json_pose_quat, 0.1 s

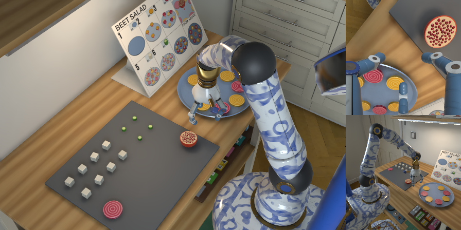R 413 -161 75, 0 0 -100, 95 31 0, 75, tips 0 -45 147, 39 22 146, -40 23 147. Base. Camera -30 672 1127, 38 -55 -75, -82 -57 0
{"arm": {"position": [0.413, -0.161, 0.075], "rotation": [0.000, 0.588, 0.809, 0.001], "gripper": 0.075, "thumb": [0.000, -0.045, 0.147], "index": [0.039, 0.022, 0.146], "middle": [-0.040, 0.023, 0.147]}, "base": [0.000, 0.000, 0.000]}

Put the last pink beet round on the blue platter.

{"arm": {"position": [0.418, -0.108, 0.074], "rotation": [-0.004, 0.578, 0.816, 0.002], "thumb": [0.000, -0.046, 0.147]}, "base": [0.000, 0.000, -0.001]}
